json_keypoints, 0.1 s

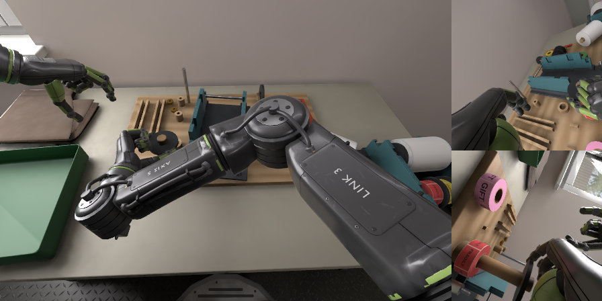R 437 161 143, 74 -58 -32, 62 79 -1, 46, tips 15 5 124, 15 87 126, 6 45 63, -10 43 56, -22 42 51. L 486 306 219, 6 -19 -98, -71 69 -17, 68, tips 15 -5 124, 24 -88 125, 6 -89 126, -10 -40 66, -22 -39 60. Base. Head 0 52. Camera 97 4 545, 62 0 -78, 0 -100 0
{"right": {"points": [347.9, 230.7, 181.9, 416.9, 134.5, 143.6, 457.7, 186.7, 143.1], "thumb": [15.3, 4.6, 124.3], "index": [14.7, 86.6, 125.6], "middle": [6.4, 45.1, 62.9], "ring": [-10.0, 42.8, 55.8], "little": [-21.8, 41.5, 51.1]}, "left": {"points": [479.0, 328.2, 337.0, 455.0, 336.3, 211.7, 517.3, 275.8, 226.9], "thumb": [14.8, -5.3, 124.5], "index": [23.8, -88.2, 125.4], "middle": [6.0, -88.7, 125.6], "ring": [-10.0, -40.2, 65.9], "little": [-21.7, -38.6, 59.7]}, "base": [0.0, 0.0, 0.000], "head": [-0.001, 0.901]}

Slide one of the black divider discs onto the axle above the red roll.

{"right": {"points": [347.7, 230.6, 150.3, 421.4, 140.3, 111.9, 452.9, 180.7, 111.6], "thumb": [16.0, 19.5, 124.2], "index": [15.7, 72.9, 124.9], "middle": [6.4, 44.4, 62.7], "ring": [-10.2, 43.1, 55.6], "little": [-21.2, 40.8, 51.2]}, "left": {"points": [479.3, 327.9, 337.4, 455.4, 335.9, 212.1, 517.6, 275.5, 227.3], "thumb": [14.8, -5.6, 124.5], "index": [23.7, -88.7, 125.4], "middle": [5.9, -89.3, 125.5], "ring": [-10.0, -40.1, 65.6], "little": [-21.4, -38.6, 59.7]}}
